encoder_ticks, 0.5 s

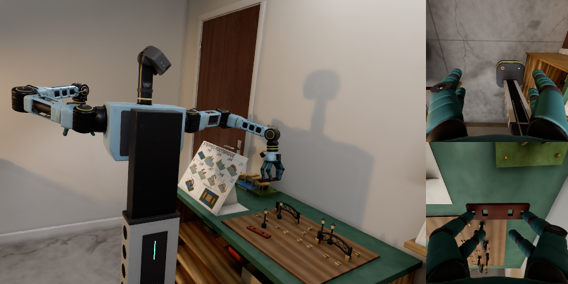R joints 97 60 94 95 83 70 115, -118 -642 146, -19 0 -98, 2 -100 0, 79, tips 18 -46 131, 19 49 131, -19 29 131, -19 -28 131. L joints 106 53 -92 107 -77 98 -35, 449 208 280, 0 0 -100, 0 -100 0, 112, tips 19 66 131, 19 -66 131, -19 -66 131, -19 66 131. Torso joints 774. Base. Camera -1176 401 567, 83 -52 -18, -51 -85 9
3151,2731,3113,3132,2988,2846,3360,79,18,-46,131,19,49,131,-19,29,131,-19,-28,131,3256,2649,1002,3262,1166,3160,1645,112,19,66,131,19,-66,131,-19,-66,131,-19,66,131,774,0,0,2048

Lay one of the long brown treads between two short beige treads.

3116,2601,3162,3016,2943,2863,3605,64,18,-33,131,19,29,131,-19,29,130,-19,-28,130,3256,2650,1003,3263,1167,3160,1646,112,19,66,131,19,-66,131,-19,-66,131,-19,66,131,774,0,0,2048
